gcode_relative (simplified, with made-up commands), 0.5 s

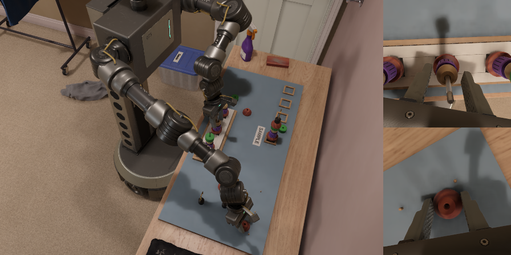R 777 -410 32, 37 -3 -93, -8 -100 -1, 40. L 479 -90 116, 20 -2 -98, -9 -100 0, 44. Camera 825 -878 1236, -31 51 -81, 86 52 0

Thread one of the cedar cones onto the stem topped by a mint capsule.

T1 G91 G1 X-36.8 Y26.6 Z64.0 A-0.1 B0.1 C-0.1 S34.6
T2 G91 G1 X3.1 Y12.0 Z69.8
